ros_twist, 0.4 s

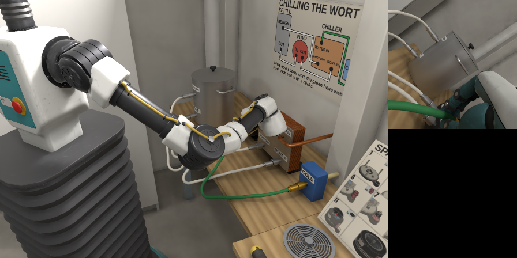R 513 -407 162, 53 23 -82, 46 74 50, 2, tips 17 36 124, 25 51 126, 7 55 127, -10 41 57, -22 41 52. Base. Camera -411 -723 726, 73 45 -51, 50 -87 -5

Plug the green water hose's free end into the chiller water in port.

twist: {linear: {x: -0.027, y: 0.024, z: -0.008}, angular: {x: 0.00, y: 0.00, z: 0.00}}
gripper: {position: 0.000}
thumb: {thumb_x: 0.000, thumb_y: 0.000, thumb_z: 0.000}
index: {index_x: 0.000, index_y: 0.000, index_z: 0.000}
middle: {middle_x: 0.000, middle_y: 0.000, middle_z: 0.000}
ring: {ring_x: -0.002, ring_y: 0.004, ring_z: -0.003}
little: {little_x: 0.000, little_y: 0.000, little_z: 0.000}
cmd_vel: {linear: {x: 0.002, y: -0.001}, angular: {z: 0.000}}
